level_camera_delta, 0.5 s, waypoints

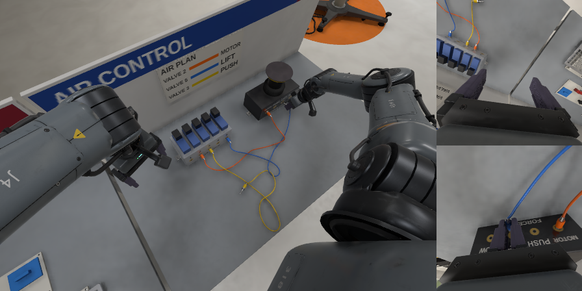R 365 840 636, -19 94 27, -82 0 -58, 12. L -186 500 182, 0 100 0, -59 0 -80, 94. Base. Camera 896, 0 90 44, 100 0 0

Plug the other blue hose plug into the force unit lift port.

R491499513500500500488 L500500500
